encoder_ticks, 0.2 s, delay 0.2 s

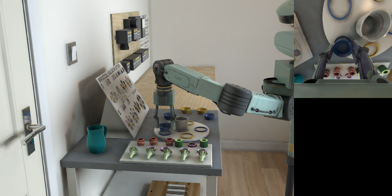R joints -55 105 77 104 72 99 46, 696 2 53, 0 0 -100, -99 14 0, 53. Torso joints 533. Base. Camera 647 1368 545, 9 -96 -26, -100 -8 -3
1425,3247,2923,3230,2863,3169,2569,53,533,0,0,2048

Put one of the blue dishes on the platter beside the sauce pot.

1424,3239,2933,3239,2873,3160,2566,49,533,0,0,2048
